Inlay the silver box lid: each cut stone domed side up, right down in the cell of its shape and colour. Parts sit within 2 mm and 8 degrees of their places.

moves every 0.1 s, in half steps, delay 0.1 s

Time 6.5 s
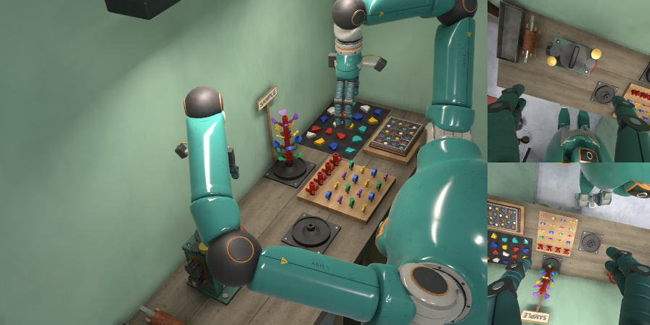C539 R546685523500600499465499406109t500436646i512562647m488562647e610643552 L468693464500600501534499594126t500575645i512426647m488426647e479668397

R532578561500504500500t500506500i500489500m500489500
R527570557500504500500t500506500i500488500m500488500
R523560550t500506500i500487498m500487498
R519550540501502499500t500508500i500488494m500488494e461632563
R515538533t500508500i500489489m500489489e493578527
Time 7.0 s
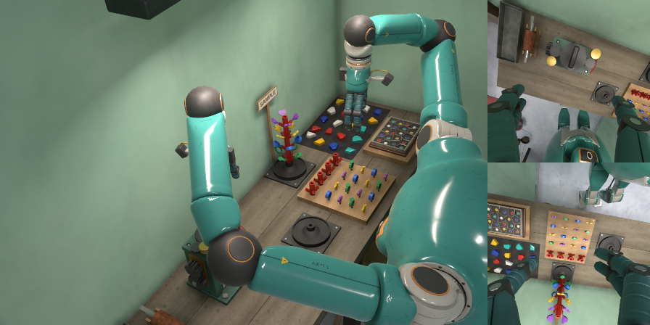C539 R553704538499600499463499407082t500446646i512545645m488545645e609674576 L468693464500600501534499594126t500575645i512426647m488426647e479668397

R515528527501504499500t500509499i500495493m500495493e521538507
R514522523t500509496i500497495m500497495e528520500
R514524523t500509492i500499498m500499498e527520499
R512526524t500509493i500499500m500499500e527522499
R516534534500502497500t500509500i500494498m500494498e535530499
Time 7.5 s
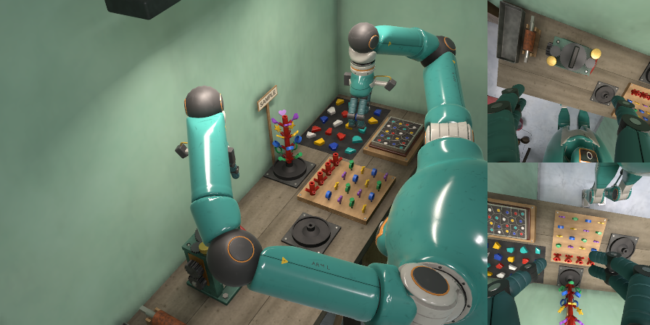C539 R556712545500600499461499408058t500460640i512535636m488535636e612688580 L468693464500600501534499594126t500575645i512426647m488426647e479667397

R523544547t500500499i500500499m500500499e551536495
R528550554500504500500t500501497i500500499m500500499e561542491
R529552558t500505496i500497499m500497499e564538485
R532552561503504500500t500499497i500502500m500502500e563532481
R533548563t500498498e560524478
